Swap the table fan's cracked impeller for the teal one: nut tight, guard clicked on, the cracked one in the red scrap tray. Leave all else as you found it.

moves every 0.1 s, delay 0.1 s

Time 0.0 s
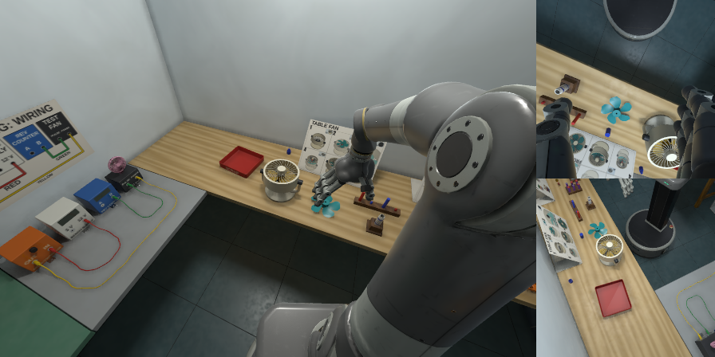C546 R566640367500600500400500502152t500408676i530590678m500590678r470590678e550527281 E501546

hold
B503500503
B511500510
B522500519
B533501528
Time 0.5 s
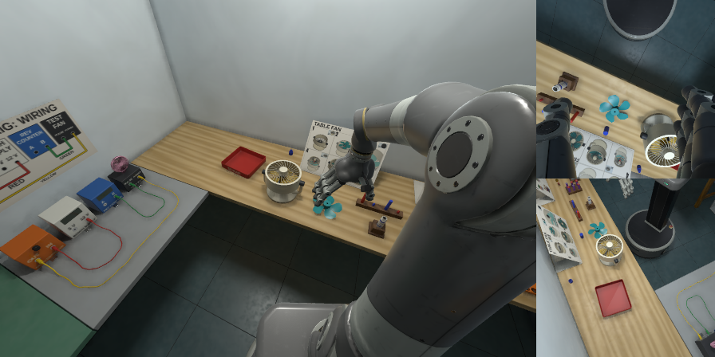C545 R566640368500600500400500502152t500408676i530590678m500590678r470590678e549527281 E501546

R499501502 B542501537
B550502543
R499500501 B557503549
B562503553
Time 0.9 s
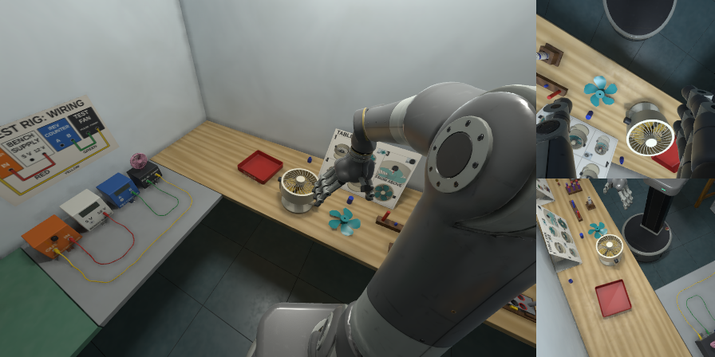C546 R566640368500600500400500502152t500408676i530590678m500590678r470590678e549527281 E501546

B564503554
B565503555
B564503555
B561503553
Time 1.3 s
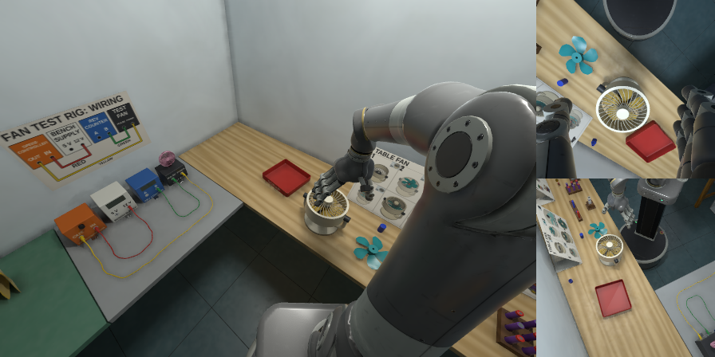C546 R566640367500600500400500502152t500408676i530590678m500590678r470590678e549527280 E501546

B557503549
B550502542
B542502535
B533501528
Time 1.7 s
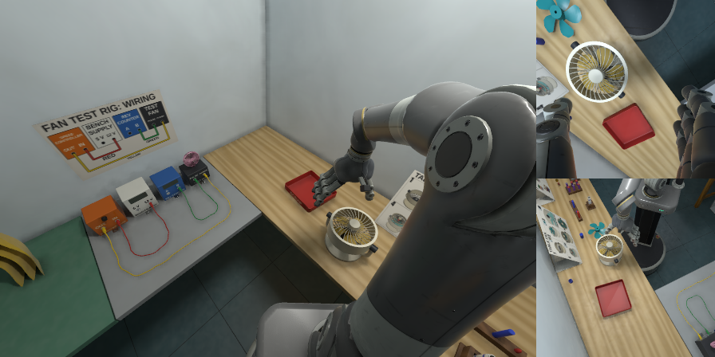C546 R566640367500600500400500502152t500408676i530590678m500590678r470590678e550527278 E501546

B522501518
R501499498 B511501509
hold
hold
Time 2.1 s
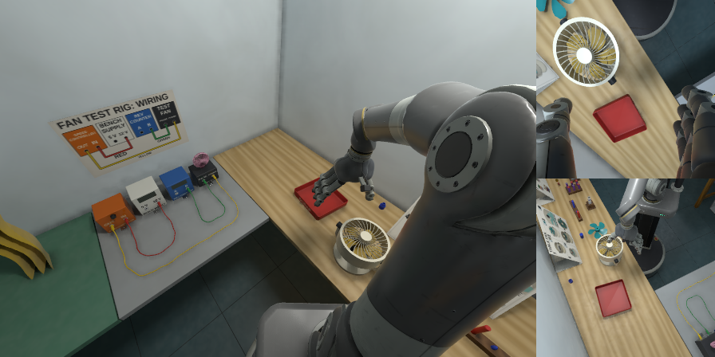C546 R566640367500600500400500502152t500408676i530590678m500590678r470590678e549527280 E501546

hold
R500501501
hold
hold
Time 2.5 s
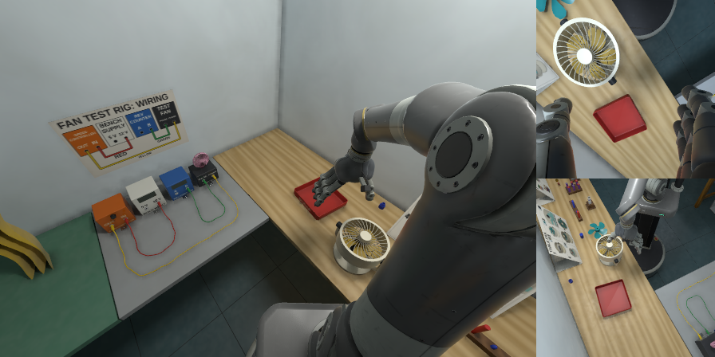C546 R566640367500600500400500502152t500408676i530590678m500590678r470590678e550527281 E501546

B500500500
E490500
E465500
E434500
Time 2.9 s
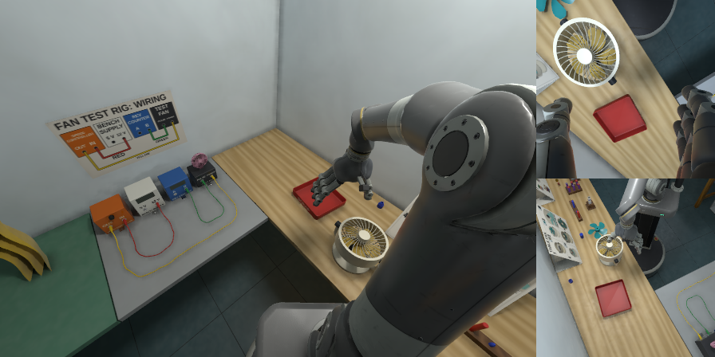C546 R560640370500600500400500497152t500408676i530590678m500590678r470590678e547527283 E499546

E411500
E407500
E425500
hold
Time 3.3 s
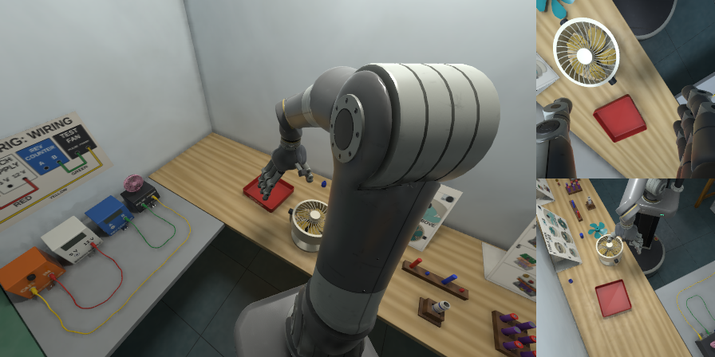C546 R505640382500600500408500461152t500408676i530590678m500590678r470590678e526527296 E477546

hold
hold
hold
hold
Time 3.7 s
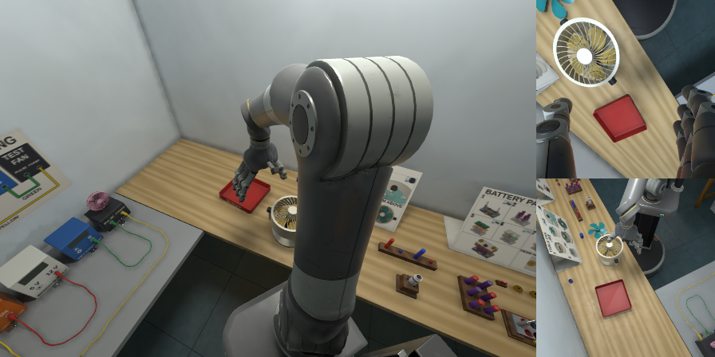C546 R495640382500600500411500455152t500408676i530590678m500590678r470590678e521527297 E473546

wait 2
R506503499500510500500t500506500i500494500m500494500r500494500
R514507498500522501500t500512500i500488500m500488500r500488500
R523512497500534501500t500511500i500489500m500489500r500489500
R529515496500544501500t500509499i500490499m500490499r500490499
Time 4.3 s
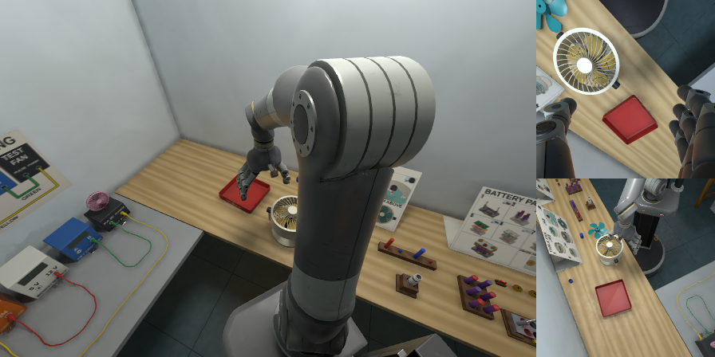C546 R501643381499600500401499485138t500418677i530579679m500579679r470579679e522527297 E473546

R531517495500548502500t500507499i500489499m500489499r500489499
R532517495500548502500t500506500i500489500m500489500r500489500
R532516495501549501500t500507500i500488500m500488500r500488500
R531516495501549501500t500507500i500488500m500488500r500488500
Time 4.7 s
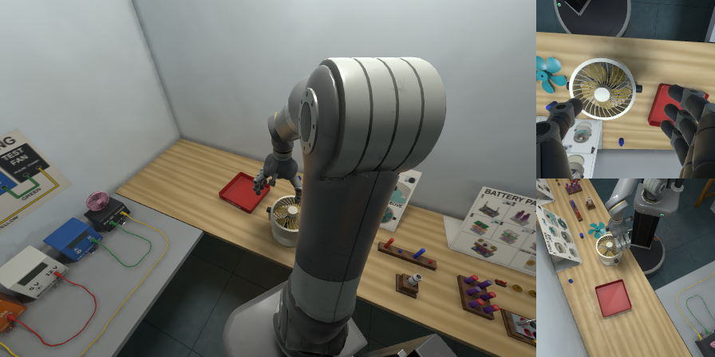C546 R515651379497600502417497556117t500426676i530566678m500566678r470566678e523527296 E473546

R530516495501548501500t500508499i500488500m500488500r500488500
R529516495501547500500t500509499i500488500m500488500r500488500
R524513496501538500500t500509499i500488500m500488500r500488500
R516509497501526500500t500510500i500488500m500488500r500488500
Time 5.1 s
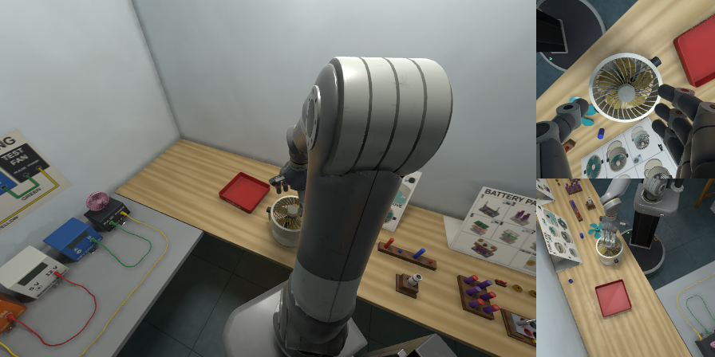C546 R527658377498600505472495596092t500435676i530551678m500551678r470551678e525527297 E473546

R508504498501513500500t500511500i500489500m500489500r500489500
R502501500t500511500i500495500m500495500r500495500
R500500500500500499500t500511500i500496500m500496500r500496500
Rt500512500
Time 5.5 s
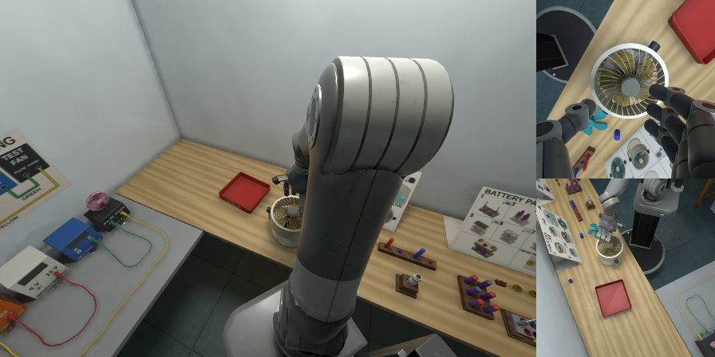C546 R529659377499600506483494598071t500447676i530542678m500542678r470542678e525527297 E473546

Rt500503500
Rt500514498i500491499m500491499r500492499
Rt500505500i500499500m500499500r500499500
R500500501t500502500
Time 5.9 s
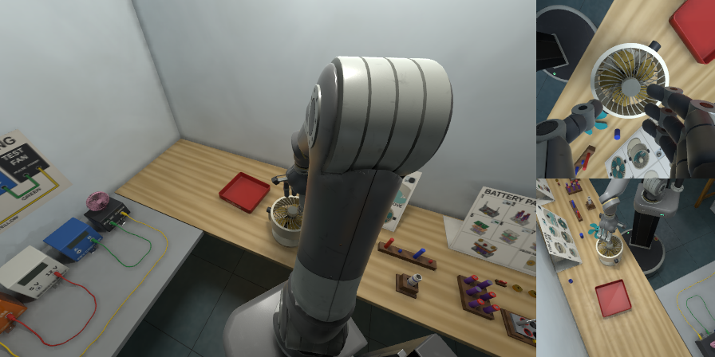C546 R529659377499600506483494598054t500458675i530536678m500536678r470537678e525527297 E473546

R499504502t500500501r500504501
R497510504i500502500m500502500r500502500
R495518507
R494525509i500501500m500501500
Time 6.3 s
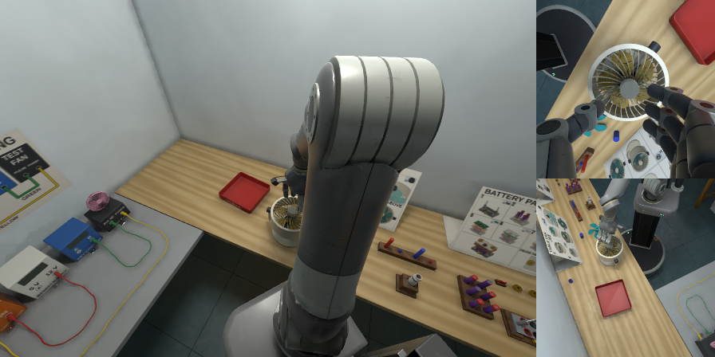C546 R528663379499600505483495598058t500458676i530539678m500539678r470540678e525528302 E473546

R494528508
R495527506
R497522503
R499516500
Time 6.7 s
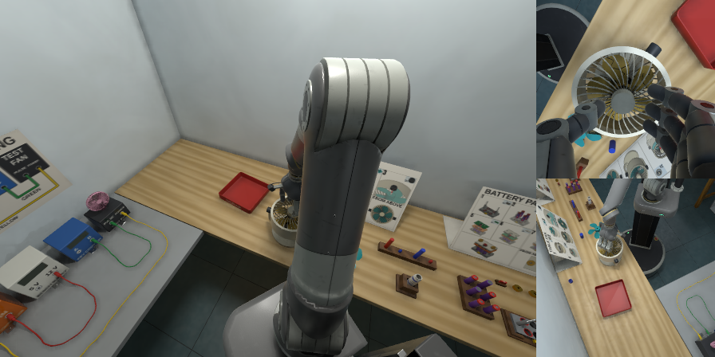C546 R526674381499600505483495598058t500458676i530540678m500540678r470540678e525531311 E473546

R501510499
R501507500
R500504500
hold
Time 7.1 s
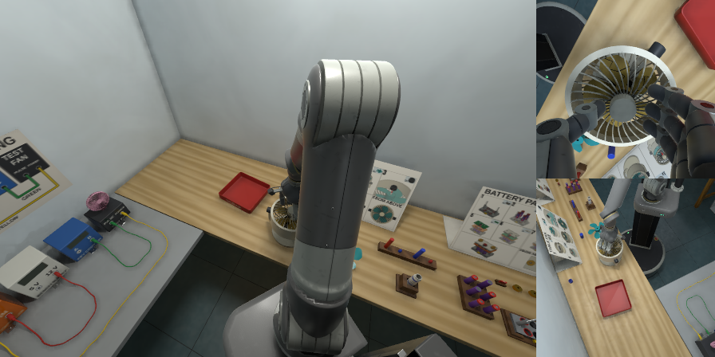C546 R526678381499600505483495598058t500458676i530540678m500540678r470540678e526533315 E473546

hold
R500502500t500499500
R500504500
hold
hold
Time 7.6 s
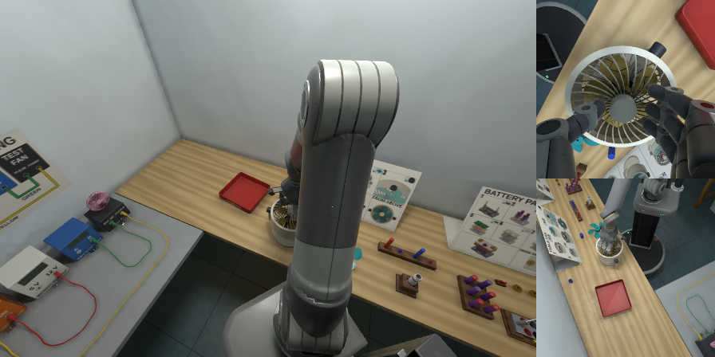C546 R526679381499600505483495598058t500458675i530540678m500540678r470540678e526533316 E473546

R500502500
R500501500t500503500i500496500m500496500r500496500
Rt500511500i500488500m500488500r500488500
Ri500488500m500488500r500488500
Rt500512500i500488500m500488500r500488500
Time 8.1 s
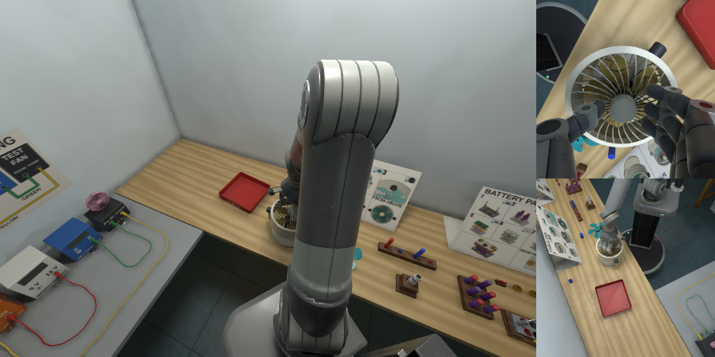C546 R526678381499600505483495598047t500462676i530533678m500533678r470533678e526533316 E473546

Rt500511500i500495500m500495500r500495500
Rt500501500i500501500m500501500r500501500
Rt500508498i500498499m500496499r500498499
Rt500516495i500493498m500491497r500493498
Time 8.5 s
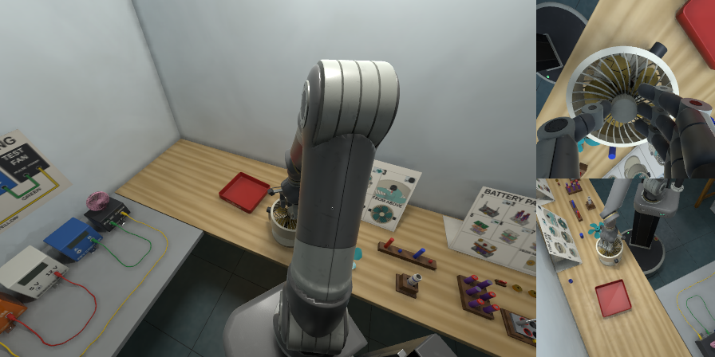C546 R526678381499600505483495598037t500467676i530527678m500528678r470527678e526533316 E473546

Rt500524491i500489496m500488496r500489496
Rt500522492i500491497m500488496r500491497
Rt500522492i500493498m500485496r500493498
Rt500521493m500484496
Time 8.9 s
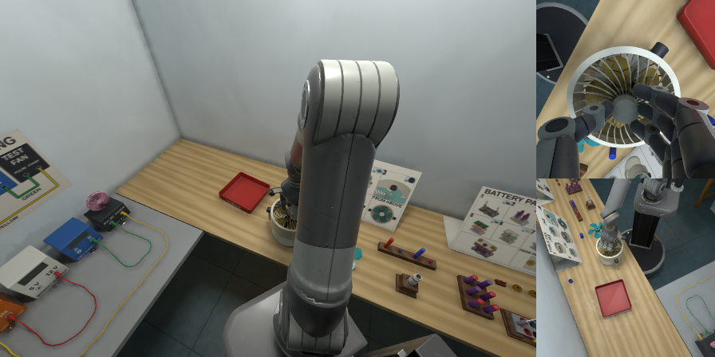C546 R526679381499600505483495598033t500471675i530516675m500528678r470516675e526533316 E473546

R500499504i500497500m500483496r500497500
R500497504t500522493m500482495
R500494504
R500491503i500498500m500481494r500496499
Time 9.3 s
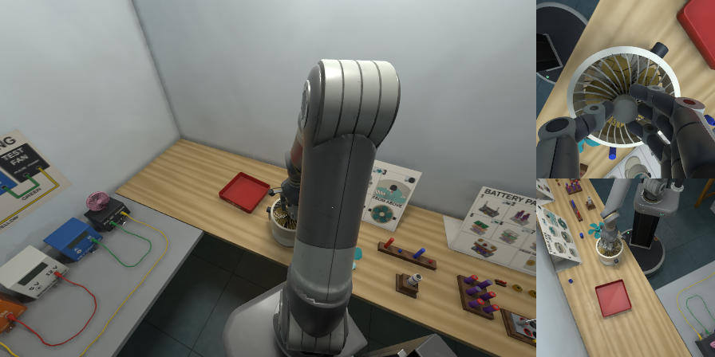C546 R526678381499600505483495598033t500472675i530513674m500528678r470515675e526532314 E473546

R500490503i500499500m500480494
R500486502t500518494r500496499
R500482500t500515495i500501501m500483496r500497499
R500483500t500514496i500502501m500484496
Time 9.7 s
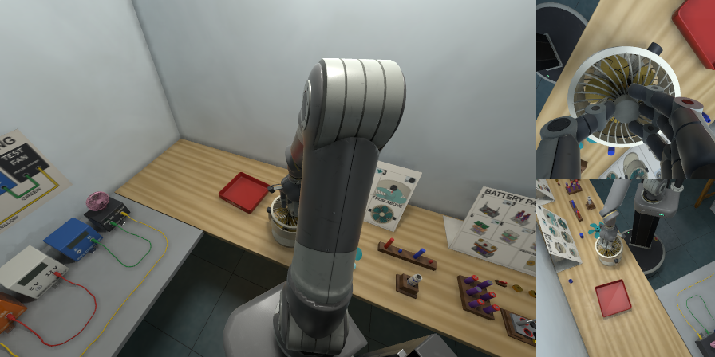C546 R526673381499600506483494598033t500473675i530512674m500529679r470516676e525531309 E473546

R500488500t500512497i500503501r500498500
R500494500t500510497i500503501r500499500
Rt500509497i500503501m500486496
Rt500508498i500503501m500487497
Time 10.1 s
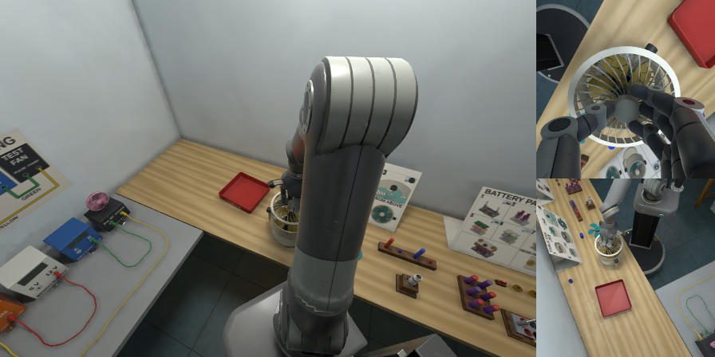C546 R526668381499600506483494598033t500473675i530515676m500530679r470516676e525530307 E473546

Rt500507498r500500499
R499499500t500506498m500486496r500501500
R494499502500503500500i500502500
R486498504500506500500i500501500m500485496
R474497508500511500500t500509498m500485496r500499500
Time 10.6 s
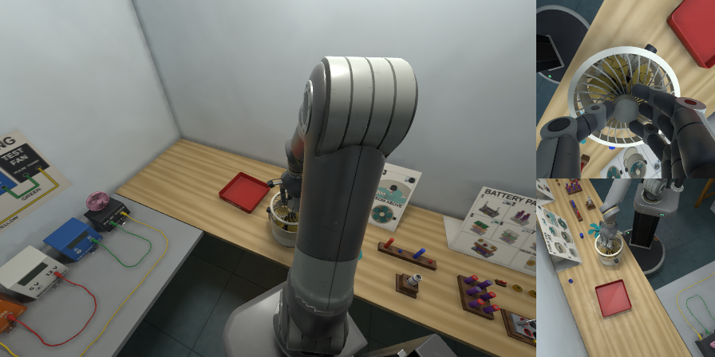C546 R524668382499600506486494599034t500472676i530518676m500529679r470517676e524530308 E473546

R462496512500516500500t500511497i500498500m500484496r500498500
R453496515500519500500t500512496r500497499
R447497517500521500500m500483495
R445499517500522500500t500511497m500485496
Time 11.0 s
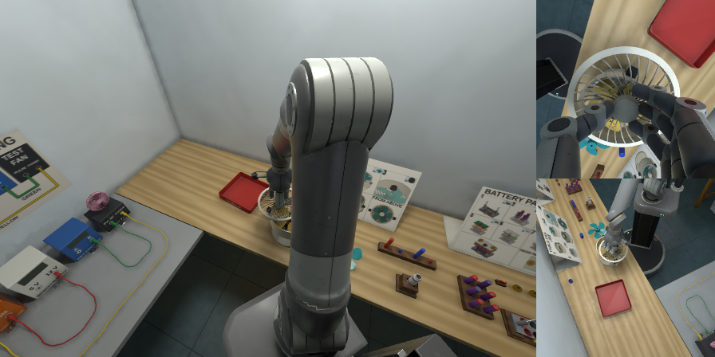C546 R507666387501600505511495599034t500472676i530516676m500529679r470516676e517532312 E473546

R445500516500522501500t500510498m500487497r500499500
R446502516501521501500t500509498i500501500e479511519
R446504517501520500500t500508498
R446507517500519500500t500506498i500502501m500488497r500499500
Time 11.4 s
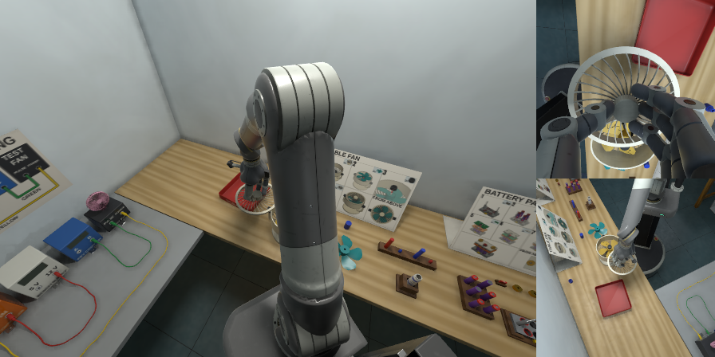C546 R482667395503600505543495590034t500472676i530516676m500529679r470516676e507537321 E473546

R446509517500518501500t500505499r500501500
R447510517501518501500t500504499i500502501m500489497
R447509516501518500500
R447509516501519500500m500490497r500501500
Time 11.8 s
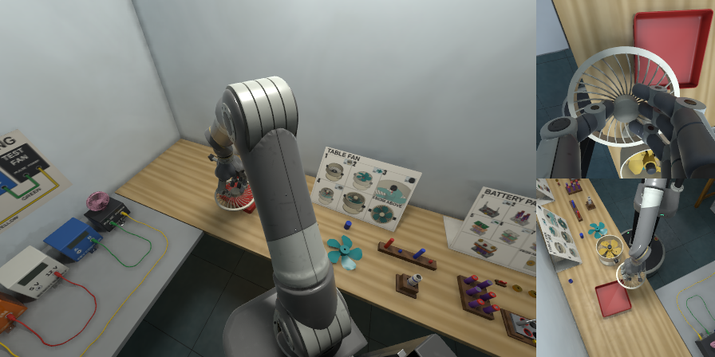C546 R458671402504600503567495574034t500471676i530518677m500529679r470517676e492547330 E473546

R447510517501519501500i500501500
R447510517501518501500m500488497r500502501
R447509517501518500500t500506498
R446510516501519500500t500507498i500499500r500501501
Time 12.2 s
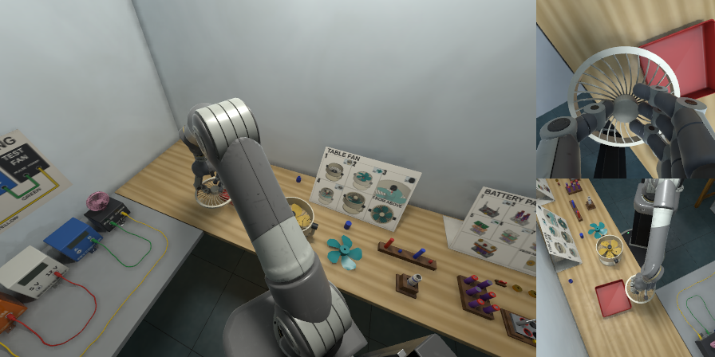C546 R438675409505600502584495555034t500471676i530519677m500528679r470518676e480557334 E473546

R447513516501518501500m500488497
R454521515501516501500t500508498r500499500
R463531512501513501500
R474540509501510501500
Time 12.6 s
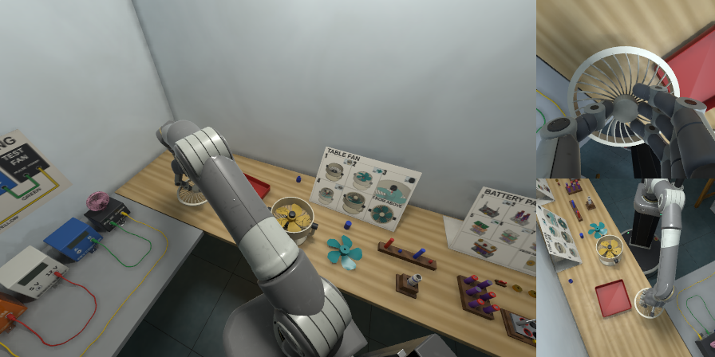C546 R413683416506600501596494527034t500470676i530518677m500528679r470518677e463582341 E473546

R483545506501506501500t500507498m500489497r500501500
R492546504501503501500t500506498i500501500m500490497
R497543502
R500534501
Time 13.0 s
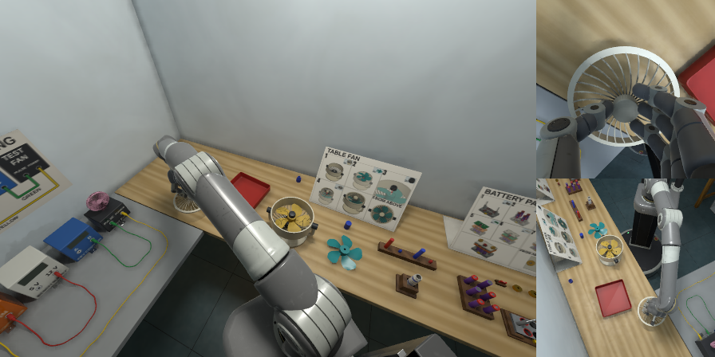C546 R406702418506600501598494519034t500470676i530518677m500528679r470519677e458599345 E473546

R501523501t500507498m500488497
R502515501500500501500t500509497i500498499m500487496r500499499
R501511501t500507498i500499499m500490497
Rt500502499i500499500m500497499r500499500
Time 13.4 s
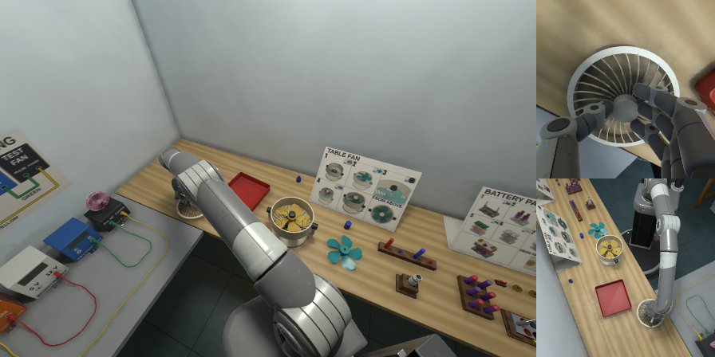C546 R406712418506600501598494519034t500471676i530518677m500528679r470518677e458604346 E473546

R500501500t500499500i500502501m500501500r500502501
Rt500497500i500504501m500502500r500504501
Rt500496500i500505500m500503500r500505500
Rt500495500i500505500m500504500r500505500
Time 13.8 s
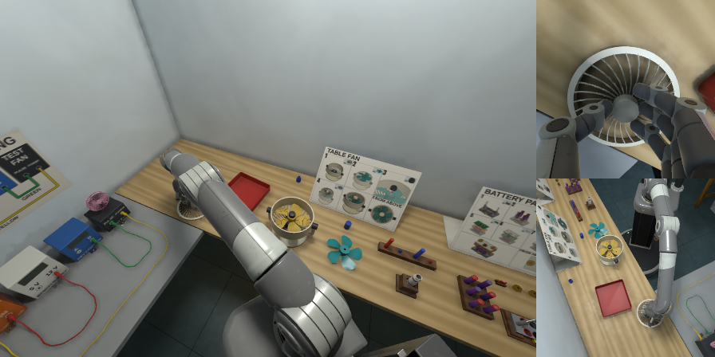C546 R406713418505600501598495519038t500469676i530520677m500530679r470520677e458604346 E473546

Rt500491500i500515500m500508499r500515500
Rt500494500i500514501m500506499r500514501
hold
hold
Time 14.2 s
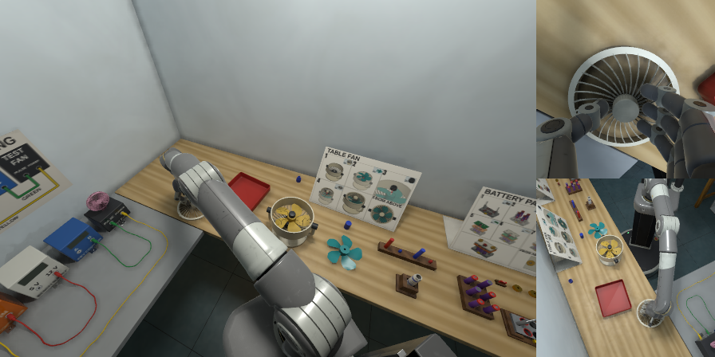C546 R406713418505600501598495519052t500461676i530534678m500537678r470534678e458604346 E473546

Ri500502500
hold
Rm500499500r500501500
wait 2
R500493500
R501485500
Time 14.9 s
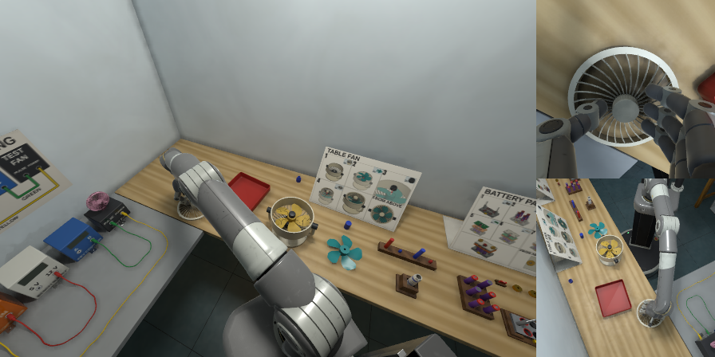C546 R406713418505600501598495519053t500461676i530537678m500537678r470537678e458603346 E473546

R502473499500501500500
R505463498500502500500t500505500i500496500m500495500r500496500e507471496
R514453496500505500500i500495500r500495500
R525451493499509499500t500505500
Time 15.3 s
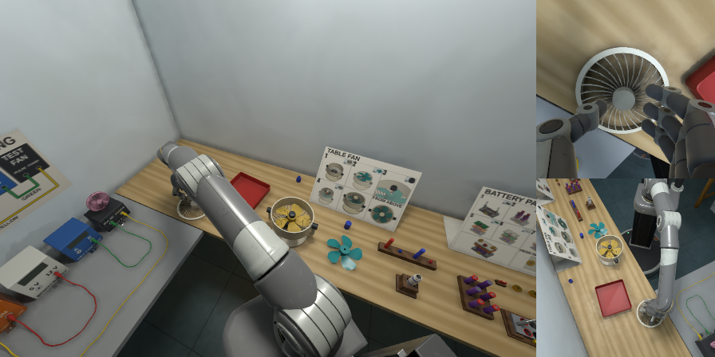C546 R408700418505600501599495516049t500462676i530535678m500535678r470535678e461589344 E473546

R537458489499514499500t500506498i500497499m500497499
R546469485499517499500t500501500i500499500m500499500
R553480483499519499500
R557487483500520499500
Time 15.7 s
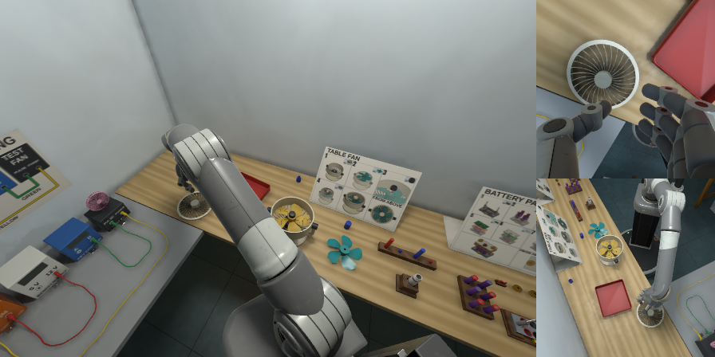C546 R425683412505600500600495495041t500467675i530532678m500531678r470532678e470567337 E473546

R558492482500521499500
R557493482499522500500
R557494483499521500500
R558494483499521499500
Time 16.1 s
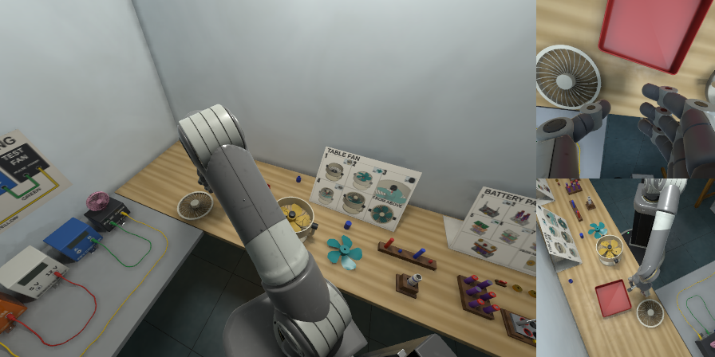C546 R450679405504600499593496463043t500466676i530532678m500532678r470532678e480553330 E473546

R557493482499521499500
R557493482499521499500e524480488
R557493483499521499500
R557494483499521499500
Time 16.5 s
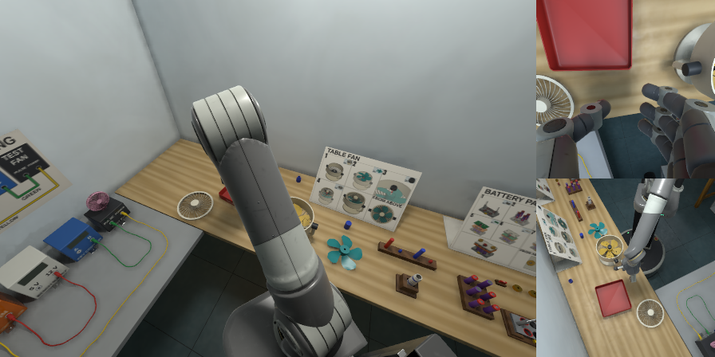C546 R476676397504600497576495435043t500466676i530532678m500532678r470532678e490543324 E473546

R557494483499521499500
R557493482499521499500
R557493483500521499500
R556493483500520499500
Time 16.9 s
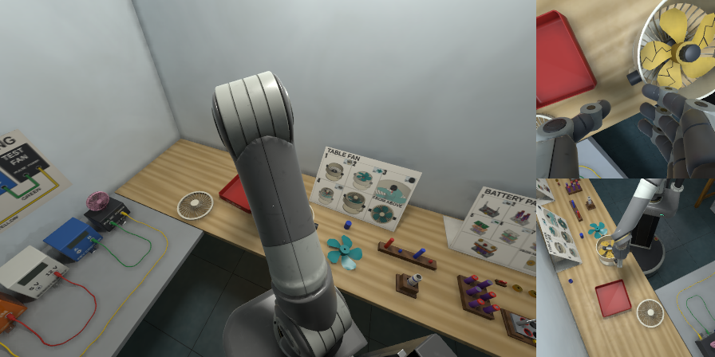C546 R501673389502600496551495414043t500466676i530532678m500532678r470532678e500537318 E473546

R552494484499519500500
R545495486499517500500
R533497490499512499500
R520497494500507499500
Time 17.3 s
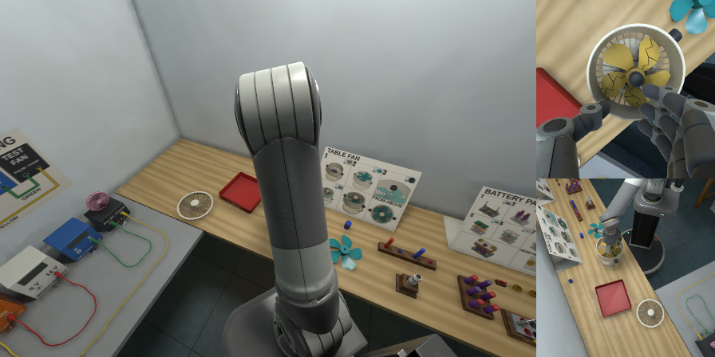C546 R522671382501600495526495404043t500466676i530532678m500532678r470532678e506534315 E473546

R509499497
hold
hold
hold
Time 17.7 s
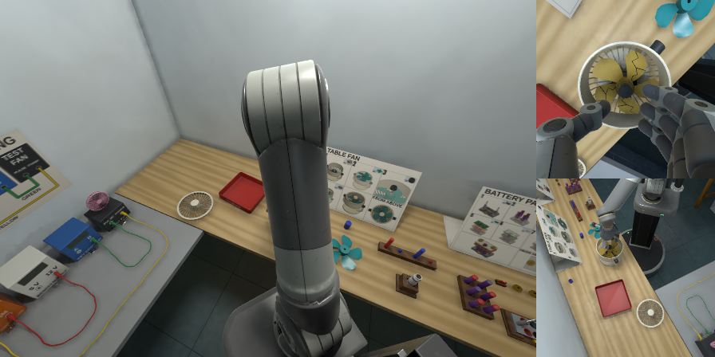C546 R526671381501600495522495403043t500466676i530532678m500532678r470532678e507534315 E473546

R500504500
R501509500
R502516500
R503521499
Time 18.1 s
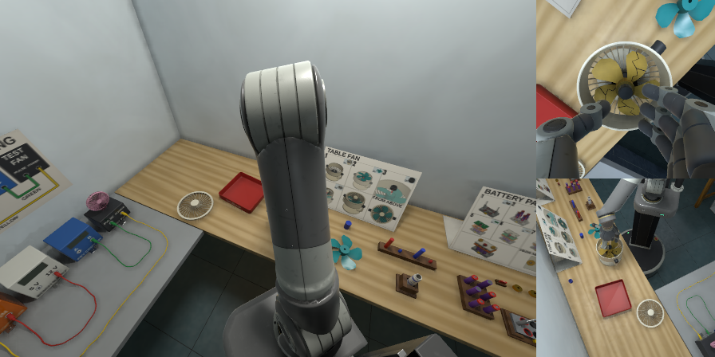C546 R526673381501600495522495403043t500466676i530532678m500532678r470532678e506536318 E473546

R503522499
R501520500
R500515500
R500510500
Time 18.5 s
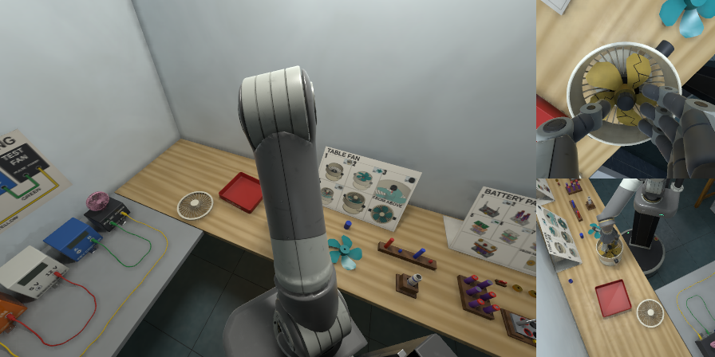C546 R527683381501600495522494403043t500466676i530532678m500532678r470532678e505539324 E473546

R500505499
hold
hold
Rt500505500i500496500m500495500r500496500
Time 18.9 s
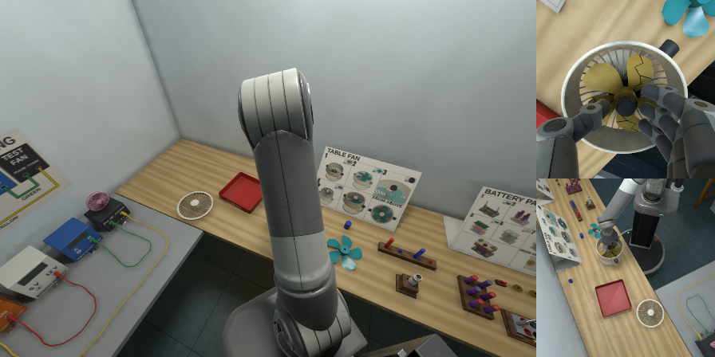C546 R527685381501600495522495403043t500466676i530532678m500532678r470532678e505540325 E473546

Rt500512500i500488500m500488500r500489500
Rt500512500r500489500
Rt500503499i500499500m500498499r500499500
R500500501t500504498i500500499m500498498r500500499
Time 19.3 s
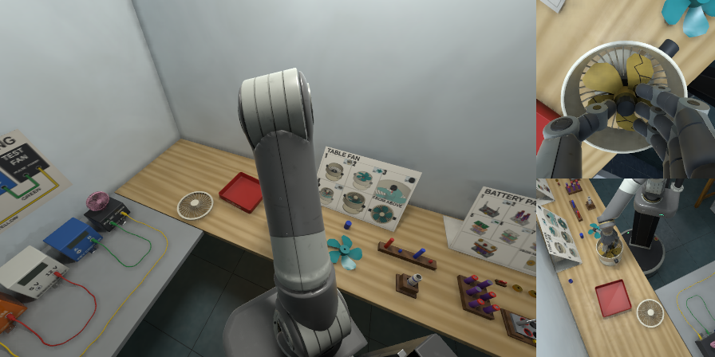C546 R527685381501600495522495403026t500475676i530522678m500524679r470523678e505540325 E473546

Rt500509496i500498499m500494498r500498499
Rt500512495i500495498m500492497r500495498
hold
Rt500511497i500496499m500489497r500496499
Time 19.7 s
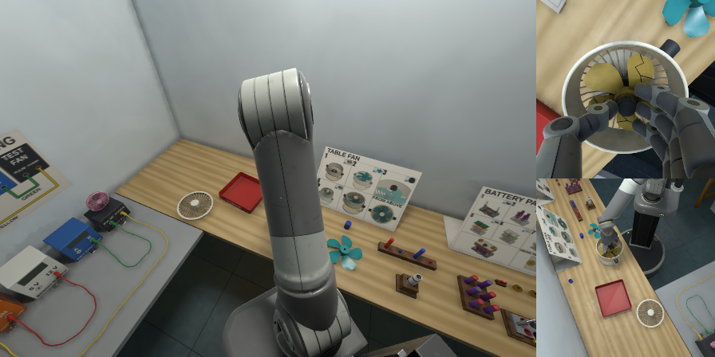C546 R527685381501600495522495403024t500477674i530520676m500525678r470520676e505540325 E473546

Rt500510497
hold
R500499499500497500500t500510497i500498500m500488497r500498500
R500500499500483500500
R500500499500467500500t500511497e511496498
